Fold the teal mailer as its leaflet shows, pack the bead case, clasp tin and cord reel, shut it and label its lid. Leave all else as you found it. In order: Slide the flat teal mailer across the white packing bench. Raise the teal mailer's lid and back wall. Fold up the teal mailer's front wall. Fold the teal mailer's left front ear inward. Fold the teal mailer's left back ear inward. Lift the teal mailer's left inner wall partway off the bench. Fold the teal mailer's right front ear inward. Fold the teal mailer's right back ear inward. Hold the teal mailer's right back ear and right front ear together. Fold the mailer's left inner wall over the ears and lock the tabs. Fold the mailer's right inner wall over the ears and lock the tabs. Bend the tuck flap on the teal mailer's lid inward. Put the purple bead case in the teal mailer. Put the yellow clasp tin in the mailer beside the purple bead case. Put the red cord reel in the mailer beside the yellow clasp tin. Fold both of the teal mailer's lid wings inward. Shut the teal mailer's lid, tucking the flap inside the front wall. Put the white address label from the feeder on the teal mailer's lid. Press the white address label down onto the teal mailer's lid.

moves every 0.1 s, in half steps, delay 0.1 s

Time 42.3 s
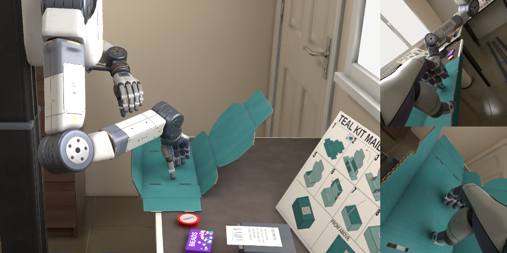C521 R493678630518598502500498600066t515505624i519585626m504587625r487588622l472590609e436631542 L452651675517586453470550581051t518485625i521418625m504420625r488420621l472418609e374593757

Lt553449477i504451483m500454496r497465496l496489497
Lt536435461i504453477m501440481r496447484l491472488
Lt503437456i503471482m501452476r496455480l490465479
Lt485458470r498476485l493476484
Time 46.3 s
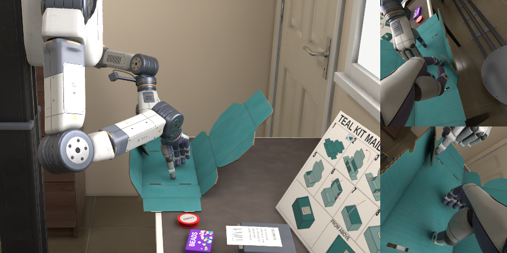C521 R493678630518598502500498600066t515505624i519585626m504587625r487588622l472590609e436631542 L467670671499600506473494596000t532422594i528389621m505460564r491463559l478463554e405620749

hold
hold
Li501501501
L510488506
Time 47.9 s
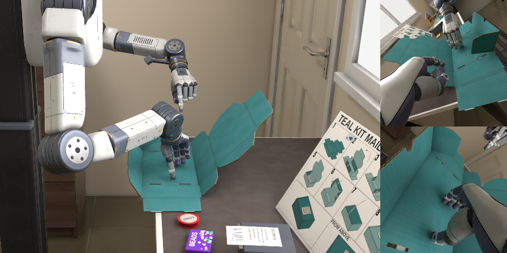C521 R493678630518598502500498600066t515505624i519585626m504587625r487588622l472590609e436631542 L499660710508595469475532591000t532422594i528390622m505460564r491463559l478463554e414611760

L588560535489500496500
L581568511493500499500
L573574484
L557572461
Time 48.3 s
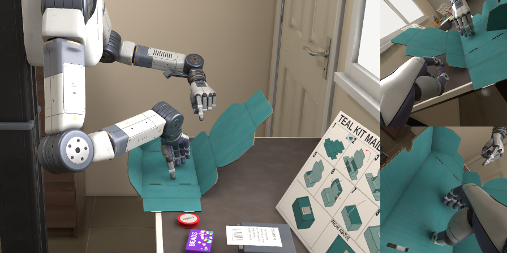C521 R493678630518598502500498600066t515505624i519585626m504587625r487588622l472590609e436631542 L514671713510592463476538589000t532422594i528390622m505460564r491463559l478463554e426618753

L539562447
L518544446502500499500
L498520456
L479498475
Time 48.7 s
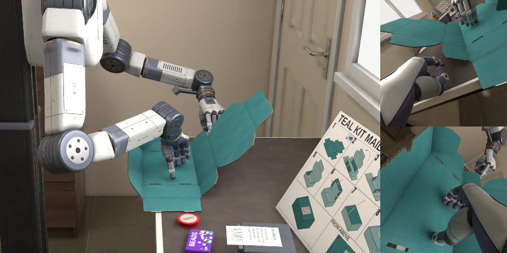C521 R493678630518598502500498600066t515505624i519586626m504587625r487588622l472590609e436631542 L520682703510593463476538589000t532422594i528390622m505460564r491463559l478463554e436624743

L465480493
L457472503
L453472499
L452476488504500503500
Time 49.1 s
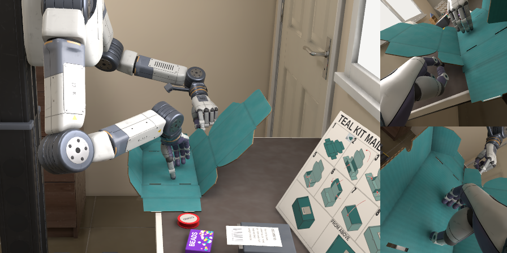C521 R493678630518598502500498600066t515505624i519585626m504587625r487588622l472590609e436631542 L512678702510593464476537589000t532422594i528390622m505460564r491463559l478463554e429624746

L452478479508500503500i501500499
L458478469513500503500i502499499
L466474459516500505500
L481472452521502507500e503482521
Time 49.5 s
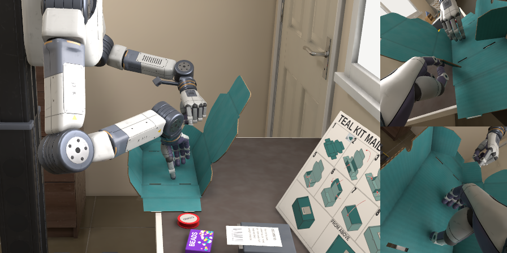C521 R493678630518598502500498600066t515505624i519585626m504587625r487588622l472590609e436631542 L503673697509595470475531592000t532422594i528391621m505460564r491463559l478463554e419620750

L493474445523502506500e522488514
L507480443523500506500
L517486440521500507500
L527494442521500507500
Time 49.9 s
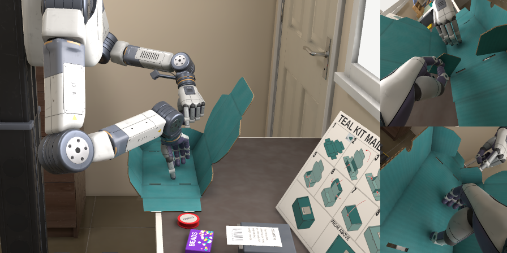C521 R493678630518598502500498600066t515505624i519585626m504587625r487588622l472590609e436631542 L501668687504599486474514595000t532422594i529391622m505460564r491463559l478463554e422618752

L536504447523500506500
L541514453523500506500i500498499
L546522462521500505500
L539522474513500505500i500498500
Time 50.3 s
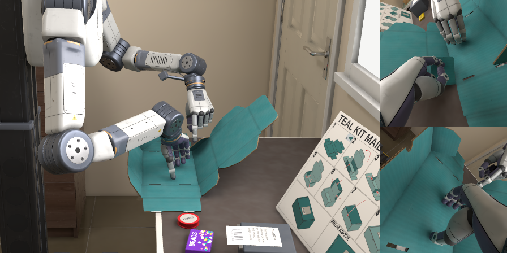C521 R493678630518598502500498600066t515505624i519585626m504587625r487588622l472590609e436631542 L508669677499600502474498596000t532422594i530391621m505460564r491463559l478463554e435623745

L521514488i500499500
L502490499i499499500
L491460509
L487436513
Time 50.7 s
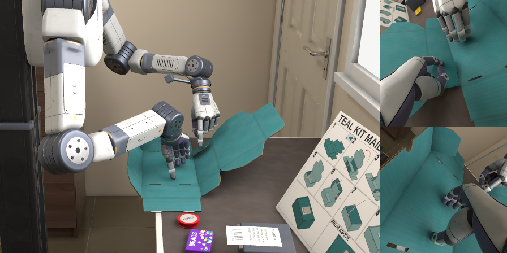C521 R493678630518598502500498600066t515505624i519585626m504587625r487588622l472590609e436631542 L511669675498600506474493596000t532422594i529389621m505460564r491463559l478463554e442624741

L484430512
L480434519497500499500i500501500
L473446531489500496500
L462468545479500497500
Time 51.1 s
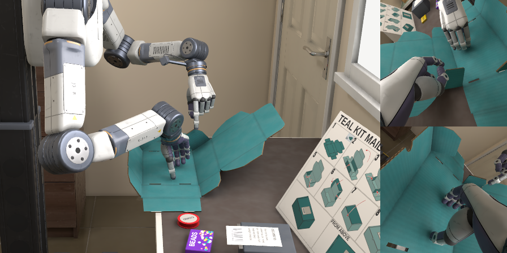C521 R493678630518598502500498600066t515505624i519586626m504587625r487588622l472590609e436631542 L506655678499600505474495596000t532422594i529390621m505460564r491463559l478463554e440620746

L457490557471500494500e406470553
L455504562465500493500e394466548
L455510562464500491500e396464538
L456512564464500491500e402464528
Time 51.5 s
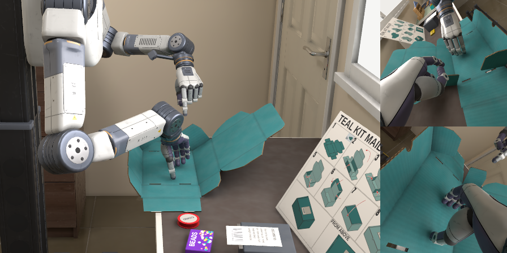C521 R493678630518598502500498600066t515505624i519585626m504587625r487588622l472590609e436631542 L497653689504599484474517595000t532422594i529390621m505460564r491463559l478463554e423614757

L457512566464500491500e411472515
L457512566465500493500e420484500
L458512563465500493500
L466510548472500494500
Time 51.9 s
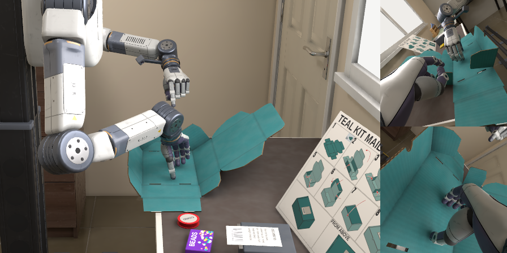C521 R493678630518598502500498600066t515505624i519585626m504587625r487588622l472590609e436631542 L488654701511591460476542588000t532422594i529390621m505460564r491463559l478463554e404608760

L484506526487500495500
hold
hold
hold
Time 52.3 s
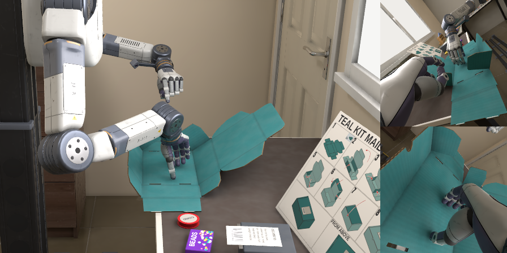C521 R493678630518598502500498600066t515505624i519586626m504587625r487588622l472590609e436631542 L484655706514586452477550583000t532422594i529390621m505460564r491463559l478463554e398609758

hold
hold
L504502498
L503504496
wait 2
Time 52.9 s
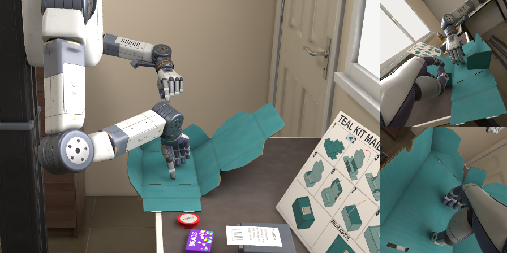C521 R493678630518598502500498600066t515505624i519585626m504587625r487588622l472590609e436631542 L484655706514587452477550584000t532422594i529390621m505460564r491463559l478463554e398609758

hold
Lt500501502
Lt499515515i498501501m500501512
Lt494544530i497503503m500490540r500499501l500499501
Lt489570528i496504503m500459556r500498505l501500501
Lt487567514i497504502m501436545l501499504
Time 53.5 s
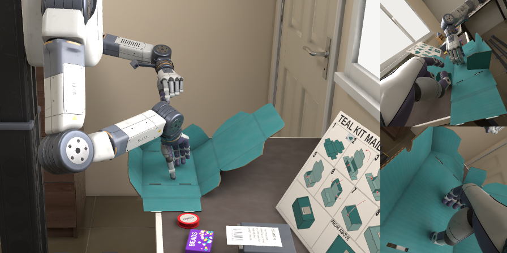C521 R493678630518598502500498600066t515505624i519585626m504587625r487588622l472590609e436631542 L484655706514587452477550584000t531438611i527390622m505462581r491462559l478463554e398609758

Lt488550500i498502501m501445520r500499504
Lr499499503
Lt496511497m500490499l500499502
Ll500499501
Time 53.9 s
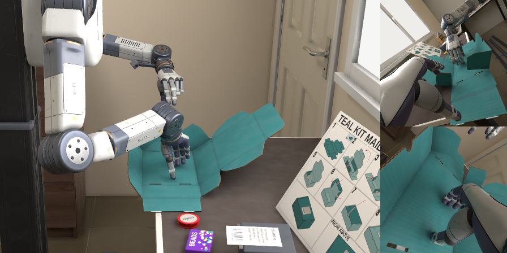C521 R493678630518598502500498600066t515505624i519585626m504587625r487588622l472590609e436631542 L484655706514587452477550584096t516509624i524394624m506397626r490461565l479462558e398609758

L496504504493498499500t499496502i500502501m500501500
L481510512482496495500t500490502i500504501m500504500r500500498l500499499
L469514518476496492500t500495501i500504501m500505500r501500500l501500500
L465516519473494491500i500503501m501500500r500500501
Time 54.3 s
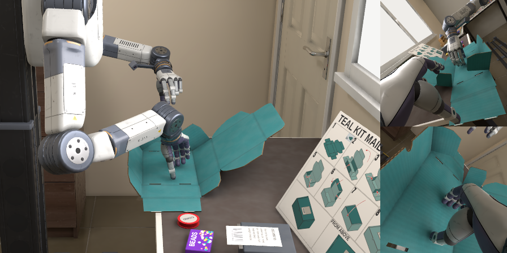C521 R493678630518598502500498600066t515505624i519585626m504587625r487588622l472590609e436631542 L483656706515584447477555580096t515508624i524396625m506396625r490460566l478461559e395610756

L467518519474494493500t500493501i500505501m500503500r500499500l501500500
L468520516474494493500t500499500i500505500m500505500r500500501l500500501
L469522515474496493500m500505500
L470524512477496494500t500502499i500502499m500505500
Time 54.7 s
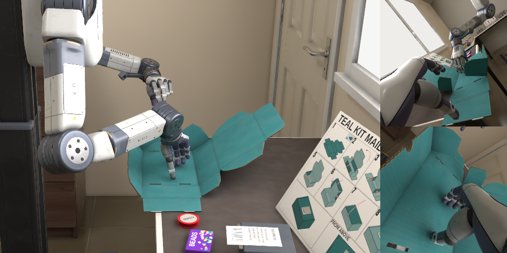C521 R493678630518598502500498600066t515505624i519585626m504587625r487588622l472590609e436631542 L474659710524569432478572566085t515502625i524403626m506402625r490460566l479461560e387615747

L472532507479496495500t500494500i500504500m500505500e497516479
L477542503485498496500i500505500m500505500
L480552496488500499500t500493499i500505500m500505500
L484560490493500499500t500499499i500504500m500505500
